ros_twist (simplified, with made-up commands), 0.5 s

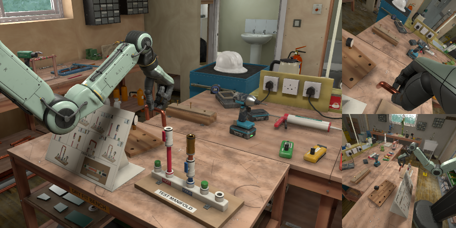R 647 -241 1130, -15 8 -98, 90 -39 -17, 9, tips 20 39 149, 30 67 150, 8 67 150, -14 52 68. Base. Camera -325 -675 1516, 87 33 -37, 35 -94 -2

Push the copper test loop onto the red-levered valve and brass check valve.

twist: {linear: {x: -0.135, y: -0.161, z: 0.085}, angular: {x: -0.01, y: 0.00, z: 0.07}}
gripper: {position: 0.000}
thumb: {thumb_x: 0.000, thumb_y: 0.000, thumb_z: 0.000}
index: {index_x: 0.000, index_y: 0.000, index_z: 0.000}
middle: {middle_x: 0.000, middle_y: 0.000, middle_z: 0.000}
ring: {ring_x: 0.000, ring_y: 0.000, ring_z: 0.000}
cmd_vel: {linear: {x: 0.000, y: 0.000}, angular: {z: 0.000}}
